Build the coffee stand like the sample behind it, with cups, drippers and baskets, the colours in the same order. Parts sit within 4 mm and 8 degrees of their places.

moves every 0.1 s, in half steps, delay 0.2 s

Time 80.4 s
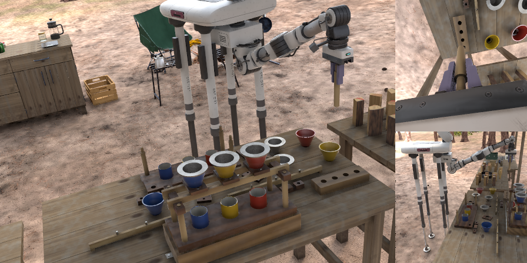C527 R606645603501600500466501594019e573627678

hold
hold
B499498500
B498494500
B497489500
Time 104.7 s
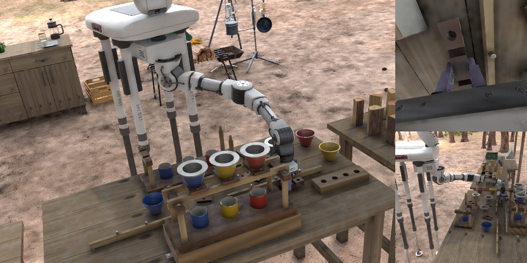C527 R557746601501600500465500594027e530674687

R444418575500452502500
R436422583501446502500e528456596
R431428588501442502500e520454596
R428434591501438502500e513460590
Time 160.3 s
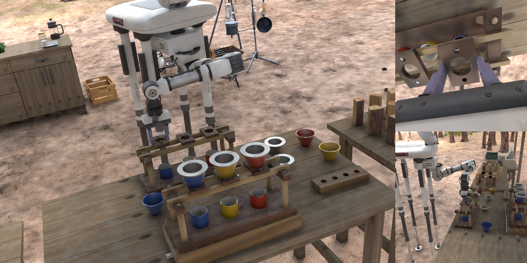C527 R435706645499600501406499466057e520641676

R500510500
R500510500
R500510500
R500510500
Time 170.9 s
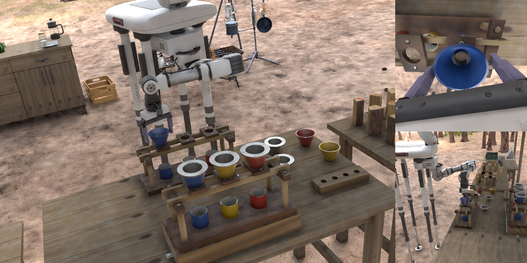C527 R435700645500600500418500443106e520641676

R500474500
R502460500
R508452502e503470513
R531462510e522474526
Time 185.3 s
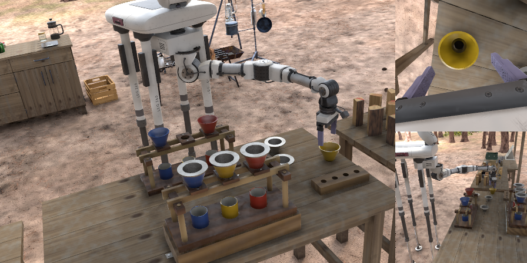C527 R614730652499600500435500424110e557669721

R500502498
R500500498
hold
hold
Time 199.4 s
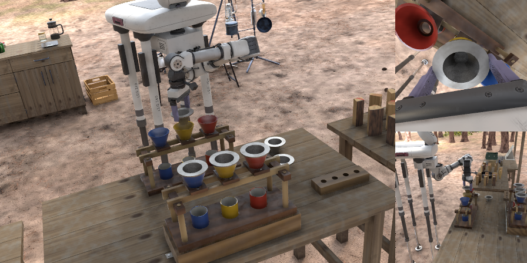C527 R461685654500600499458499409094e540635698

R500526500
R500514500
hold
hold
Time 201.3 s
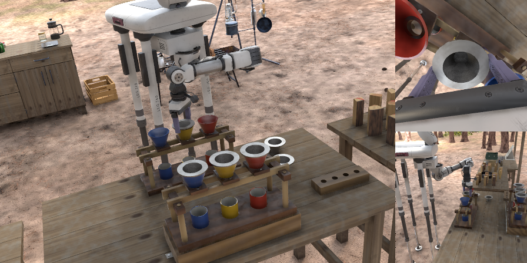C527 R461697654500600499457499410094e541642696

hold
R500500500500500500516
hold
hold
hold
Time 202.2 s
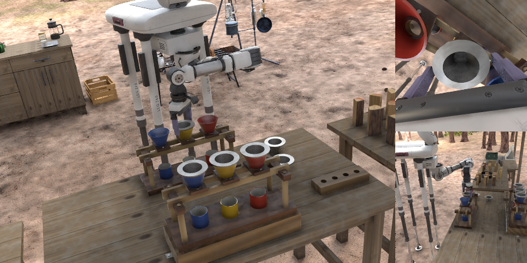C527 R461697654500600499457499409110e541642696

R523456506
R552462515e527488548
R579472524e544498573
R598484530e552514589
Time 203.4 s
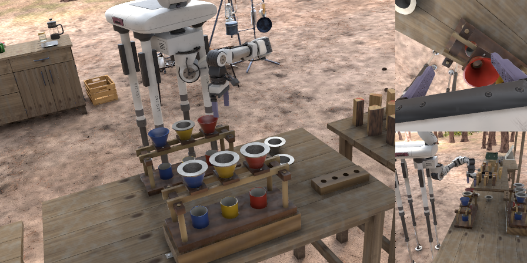C527 R509689668500600499457499410110e559646745

R602538529
R599544531e498534567
R598550530
R592558527
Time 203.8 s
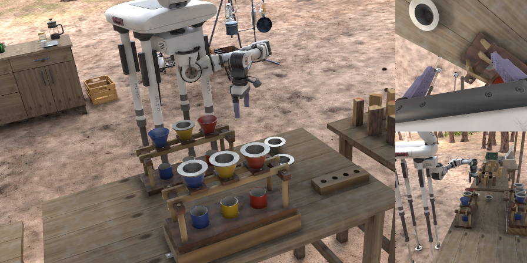C527 R531697674499600500457499410110e560655760

R586566526500500498500
R577576523e493538535
R567584521
R552586515
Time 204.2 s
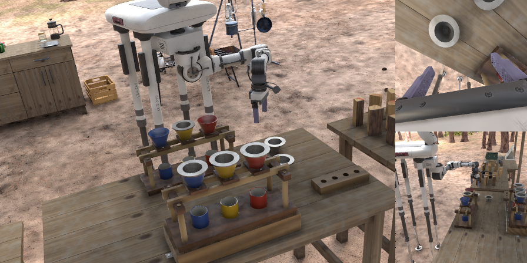C527 R550710680499600500457500410110e558664770

R536582511
R521572507e496528509
R508560502
R502542500
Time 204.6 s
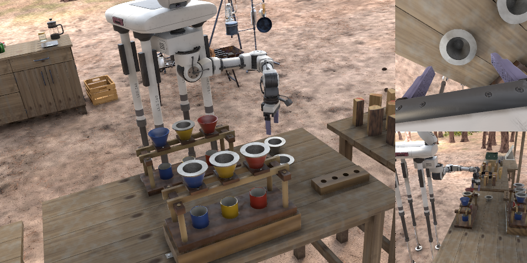C527 R560728683499600500457500410110e557673774

R500528500
R500514500
hold
hold
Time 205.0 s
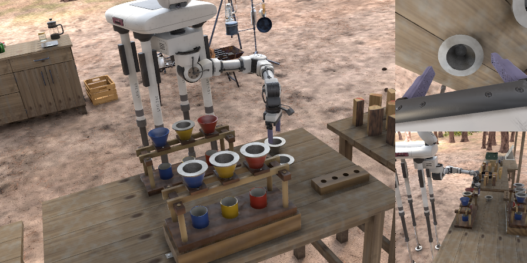C527 R561736683499600500457500410110e557676774

R500506500
R502512500
R502520500
R500528500
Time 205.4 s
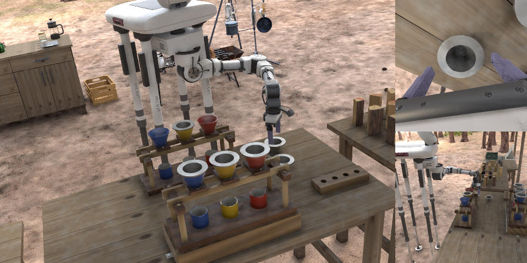C527 R561738683500600500457500410110e557677774

R500530500
R500528500
R500522500
R500514500500500498481
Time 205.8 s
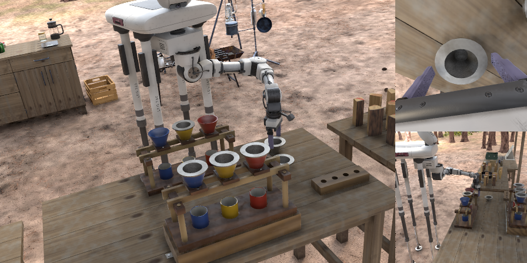C527 R561744683500600500457500410110e556680773

R500508500
R500504500500500500500
hold
R500500500
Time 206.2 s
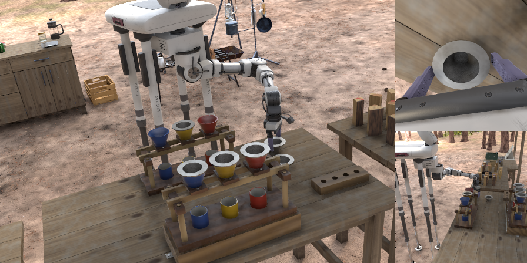C527 R561746683500600500457500410110e556681773

hold
hold
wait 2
R500488500
R498472500e502482499
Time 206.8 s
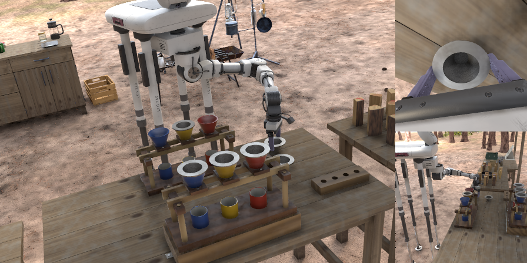C527 R561746683500600500457500409097e556681773

R492452498e504472499
R481436493e506464500
R466422489
R450412486
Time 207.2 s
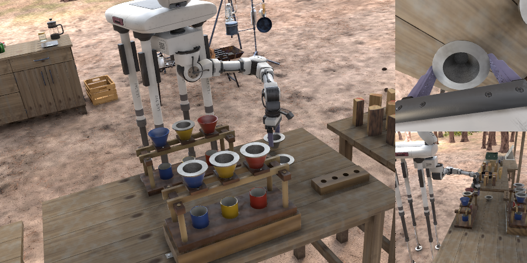C527 R559736683500600500457500409097e557676773

R440410483
R434412482e509458471
R431416481e511454466
R427418480
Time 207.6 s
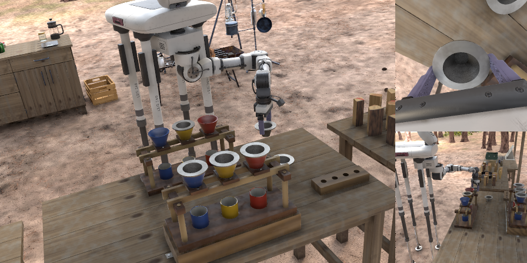C527 R547717680500600500457500410097e559668769

R425422477
R423424477e504444451
R421426478e497414456
R417428477e493414455
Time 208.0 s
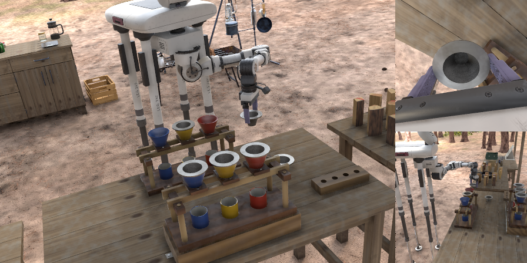C527 R531700675501600500457500410097e560657759

R416432475e490432442
R414436474500500502500e489448437
R412442474e484450432
R408450473e481452427
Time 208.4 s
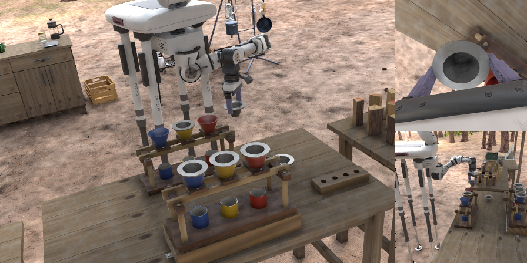C527 R513686670500600500457500410097e558641747

R408466473e483474420
R413486476e482486421
R433516481
R452540486
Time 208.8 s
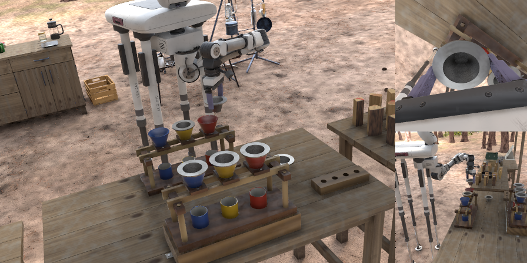C527 R494678665500600500457500410097e554634730

R473554491
R490554498
R498542500
R500528500
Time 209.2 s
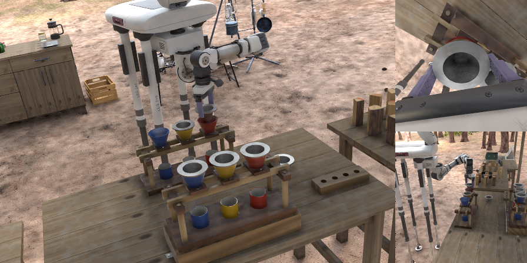C527 R487688663500600500457500410097e553637724

hold
R502504500
hold
hold
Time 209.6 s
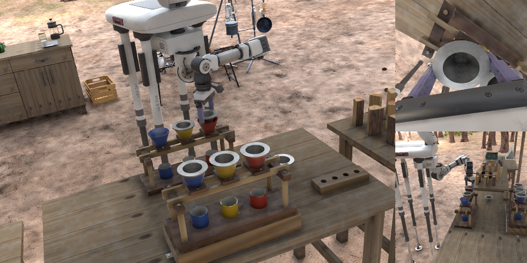C527 R487692663500600500457500410097e554639723

hold
R500502500
R500504500
R502506500500500498500
R501508502
R500508502
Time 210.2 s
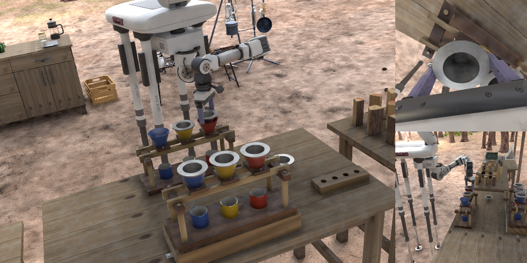C527 R487693663500600500457500410097e554639723

R500510500
R500510500
R500510500
R500510500
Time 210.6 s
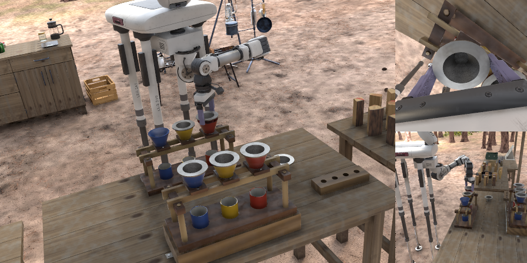C527 R487695663501600500457501410097e554640723

R500510500
R500510500
R500510500
hold
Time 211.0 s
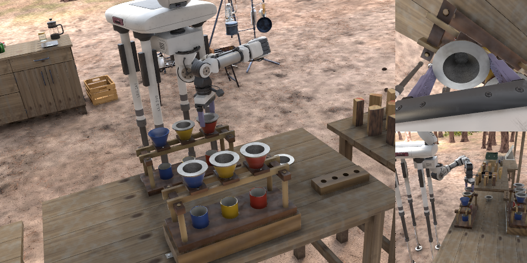C527 R487697663501600500457501410097e554641723

R500500500
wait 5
R500500500500500500513
hold
hold
hold
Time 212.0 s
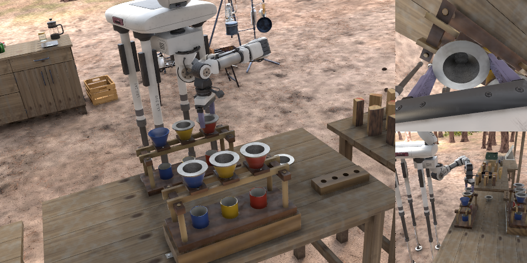C527 R487697663501600500457501410097e554641723

hold
R500494500
R500482500
R507468498
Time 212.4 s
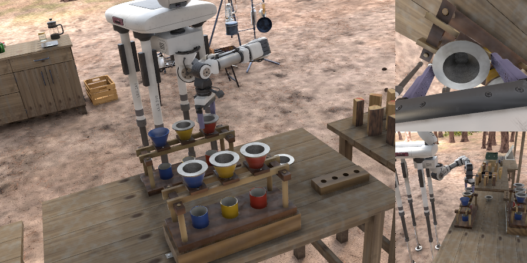C527 R487697663501600500457501410110e554641723

R517456496
R540460489
R562478482
R582502477
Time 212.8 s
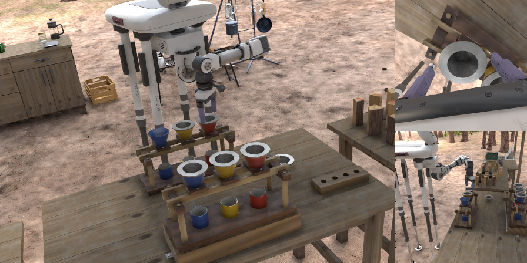C527 R491689662501600500457500410110e554639726

R591520473
R595534474e513528530
R593542474e512528528
R591548475e510532519
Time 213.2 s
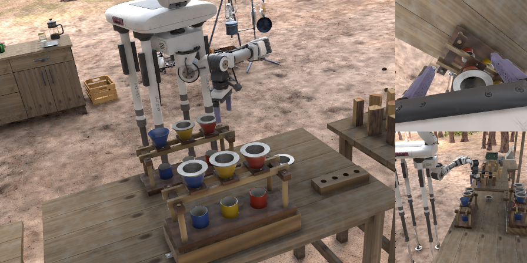C527 R510692657500600500457500410110e557644732

R589552475e510536517
R586554476e507532512
R584556476e506534508
R584560478e505532505
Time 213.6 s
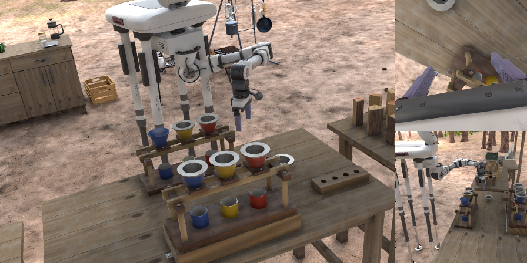C527 R529703651500600500457500410110e559651736

R582564477e503532497
R578566476e502536492
R574566477e500534490
R566566481
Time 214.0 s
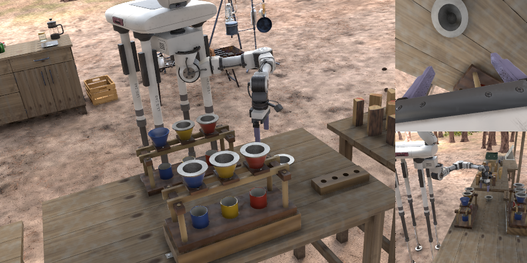C527 R547716646500600500457500410110e560659735

R558562483
R545554486
R532548489
R520538495
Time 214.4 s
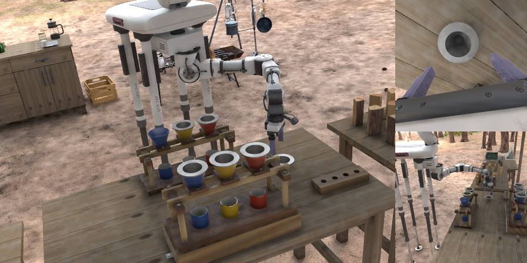C527 R559730643500600500457500410110e560666732

R509528496
R504516499e499502496
hold
R500500500
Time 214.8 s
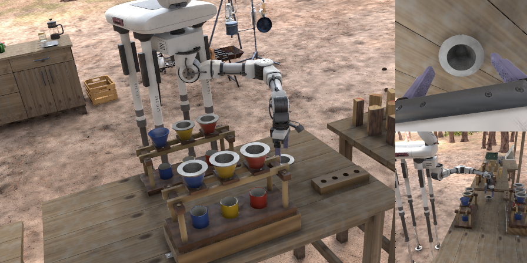C527 R562736642500600500457500409110e559670731

hold
R500500500500500502500
R500502500
R498508500
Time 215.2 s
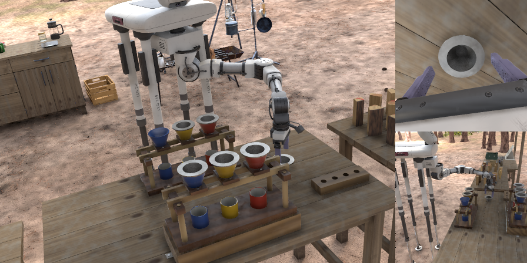C527 R562736642500600500457500410110e559669732

R499518498
R499526498
R498530500
R500532502
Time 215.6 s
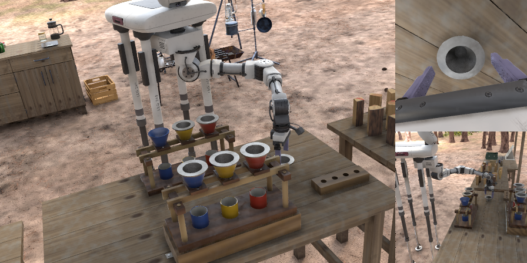C527 R562740641499600500457500409110e559671731

R500526500
R500518500500500500482
R500510500
R500506500
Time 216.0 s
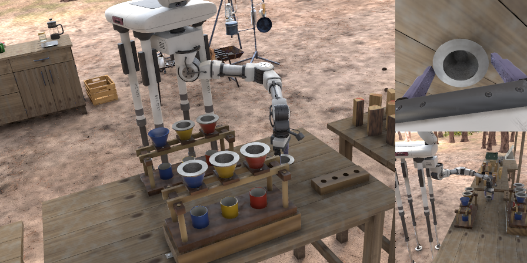C527 R562745641499600500457500409110e559675731

hold
hold
hold
R500488500
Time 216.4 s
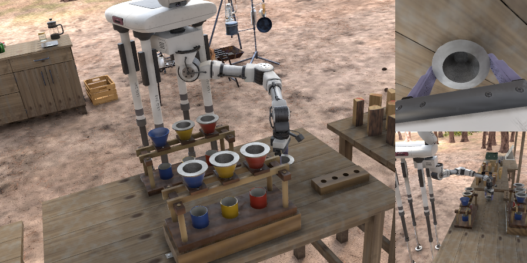C527 R562746641499600500457500409097e559675731

R500472500e503482505
R498448500e504466507
R494430500e503462503
R483410502e503456505
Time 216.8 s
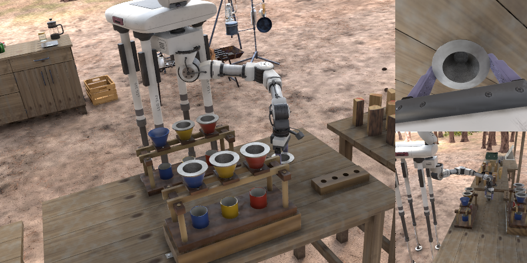C527 R562740641499600500457499409097e559672731

R471400501500500502500
R458400502e500452506
R446404501e498448500
R434410502e496452493
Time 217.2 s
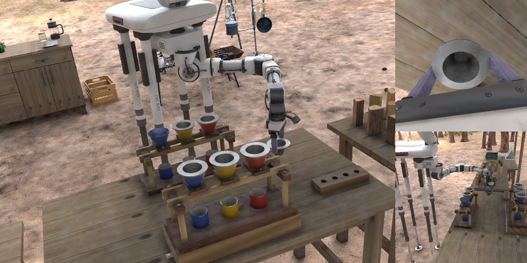C527 R556720642499600499457499410097e560662732

R425416502e494452492
R417426502
R411430501
R407438502
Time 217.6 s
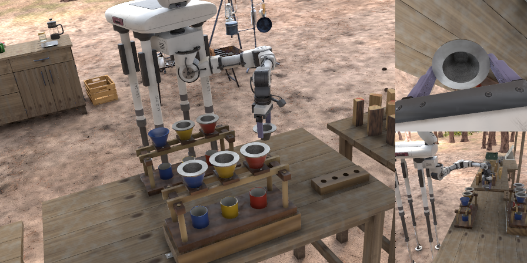C527 R540702642499600500457499410097e558652731

R404444503e486460474
R401448502
R397452501
R394460503
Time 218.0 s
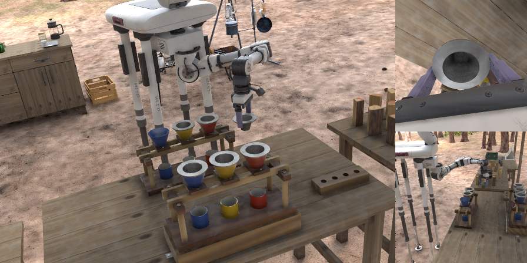C527 R520689643499600500457499409097e556643725

R394464503e476468457
R392466502e470464453
R390470502e467468449
R390476502e464470446
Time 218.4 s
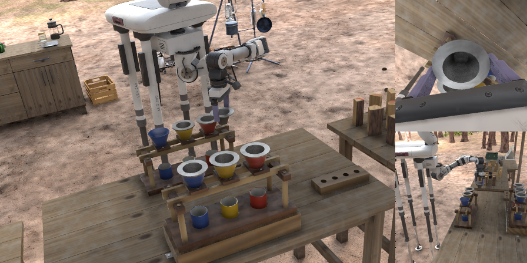C527 R497681644499600500457500410097e550637715

R390480504
R388484503
R388488503
R388494501e446504427
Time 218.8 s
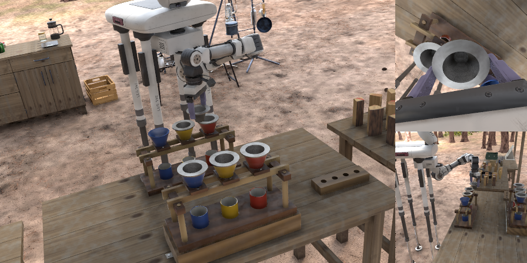C527 R473676644499600500457500410097e541630703

R388500503e442510426
R390510502
R397518501
R415530502
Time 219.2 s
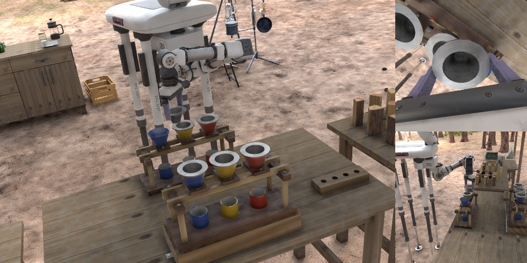C527 R449676645499600500457500410097e528630688

R440542502
R467550500
R489552501
R500542502e503512497
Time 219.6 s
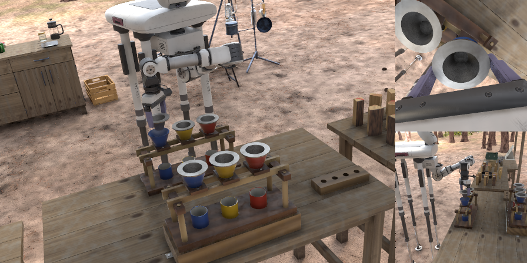C527 R435685645499600500457500410097e519632679

R500528500
R500514498
R500504500
hold
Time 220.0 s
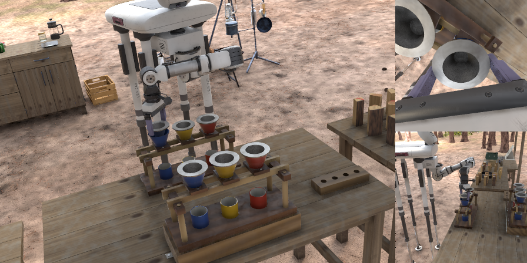C527 R435691645499600500457500410097e520635678

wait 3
R500502498
R500506498
R499508498500500498500
R498508500
